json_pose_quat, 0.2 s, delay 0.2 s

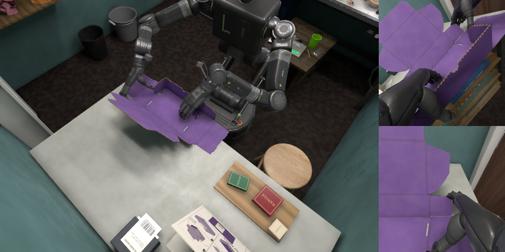R 658 -153 893, 15 52 -84, 94 -34 -4, 96, tips 14 -29 112, 21 124 111, 4 125 112, -12 125 110, -29 120 89. L 556 67 874, 5 -1 -100, -94 35 -5, 91, tips 15 4 124, 21 -101 125, 4 -103 125, -13 -102 122, -28 -101 104. Base. Camera 1083 430 1804, -41 -29 -86, -61 80 2
{"right": {"position": [0.658, -0.153, 0.893], "rotation": [0.181, -0.789, -0.545, -0.220], "gripper": 0.096, "thumb": [0.014, -0.029, 0.112], "index": [0.021, 0.124, 0.111], "middle": [0.004, 0.125, 0.112], "ring": [-0.012, 0.125, 0.110], "little": [-0.029, 0.120, 0.089]}, "left": {"position": [0.556, 0.067, 0.874], "rotation": [0.016, -0.572, 0.820, -0.020], "gripper": 0.091, "thumb": [0.015, 0.004, 0.124], "index": [0.021, -0.101, 0.125], "middle": [0.004, -0.103, 0.125], "ring": [-0.013, -0.102, 0.122], "little": [-0.028, -0.101, 0.104]}, "base": [0.000, 0.000, 0.000]}

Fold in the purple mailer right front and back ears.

{"right": {"position": [0.649, -0.148, 0.898], "rotation": [0.166, -0.789, -0.545, -0.233], "gripper": 0.085, "thumb": [0.017, 0.011, 0.127], "index": [0.021, 0.105, 0.119], "middle": [0.004, 0.115, 0.115], "ring": [-0.012, 0.122, 0.112], "little": [-0.028, 0.118, 0.091]}, "left": {"position": [0.553, 0.068, 0.859], "rotation": [0.000, -0.571, 0.821, -0.001], "gripper": 0.076, "thumb": [0.016, 0.004, 0.125], "index": [0.021, -0.102, 0.126], "middle": [0.004, -0.091, 0.127]}}
